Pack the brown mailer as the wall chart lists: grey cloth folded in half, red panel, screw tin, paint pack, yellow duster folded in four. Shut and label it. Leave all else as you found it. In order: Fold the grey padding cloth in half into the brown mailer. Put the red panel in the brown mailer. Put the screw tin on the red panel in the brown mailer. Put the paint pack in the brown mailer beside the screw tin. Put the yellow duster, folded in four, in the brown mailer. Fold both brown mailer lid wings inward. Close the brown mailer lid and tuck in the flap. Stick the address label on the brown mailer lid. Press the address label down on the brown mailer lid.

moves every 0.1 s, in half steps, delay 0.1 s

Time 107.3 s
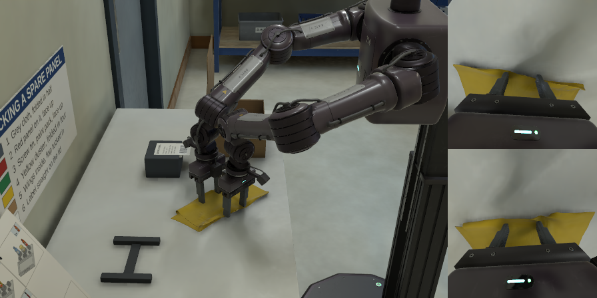C530 R485735573505600496569500573058e536629616 L504735557495600505431500427059e534633492

L503508501500500500500
R504510503499500498500
hold
hold
R504510505500500500490 L503508501499500498490
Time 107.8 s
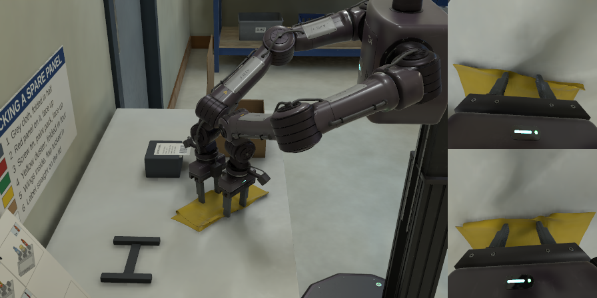C530 R485735573505600495569500573058e537630615 L504735557495600505431500427059e534633493

R506510504500500500490 L503508501500500500490
R504510505499500498490 L503508501500500500490
hold
L504508498499500498490
R506510504500500500490 L504508498499500498490
